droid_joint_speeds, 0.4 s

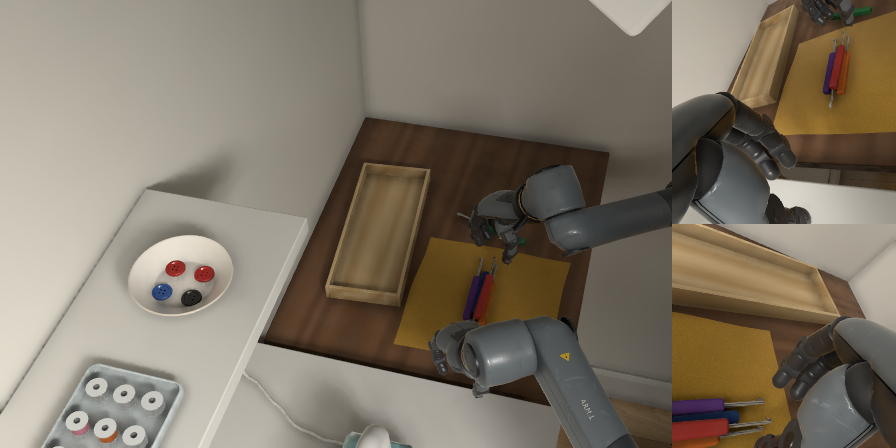R joints 0 20 -39 116 -21 -95 75, 460 -161 64, -1 1 -100, 80 -60 -1, 42, tips 17 17 124, 26 76 125, 6 76 125, -15 76 121. L joints 7 64 -33 135 53 -55 4, 436 147 120, -1 -1 -100, -61 79 0, 34, tips 16 -21 123, 26 -72 124, 6 -72 125, -15 -72 121. Torso joints 711. Base. Camera 289 951 1275, 27 -65 -71, -95 -31 -8

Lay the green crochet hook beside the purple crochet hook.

[0.01, -0.27, 0.37, -0.25, -0.23, -0.45, 0.58, 0.56, 0.000, 0.000, 0.000, 0.000, 0.000, 0.000, 0.000, 0.000, 0.000, 0.000, 0.000, 0.000, 0.00, 0.00, 0.00, 0.00, 0.00, 0.00, 0.00, 0.65, 0.000, 0.000, 0.000, 0.000, 0.000, 0.000, 0.000, 0.000, 0.000, 0.000, 0.000, 0.000, -0.001, 0.000, 0.000, 0.000]
